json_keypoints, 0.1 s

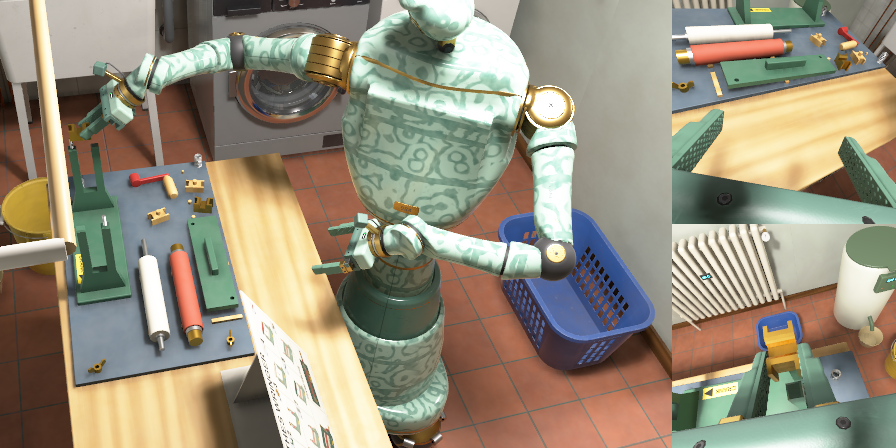R 270 -738 275, 41 -65 -64, -84 -54 0, 27. L 330 -137 173, 0 -85 -53, -100 -1 1, 110. Base. Camera 1549 125 1532, -69 -14 -71, -29 95 9
{"right": {"points": [221.0, -660.7, 352.8, 290.1, -725.5, 275.4, 250.5, -750.8, 275.5]}, "left": {"points": [330.0, -35.3, 236.9, 264.9, -137.1, 173.5, 394.9, -136.4, 172.2]}, "base": [0.0, 0.0, 0.000]}

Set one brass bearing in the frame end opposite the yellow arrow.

{"right": {"points": [220.2, -659.1, 338.2, 277.6, -730.3, 259.9, 260.9, -741.3, 260.2]}, "base": [0.3, -0.1, 0.000]}
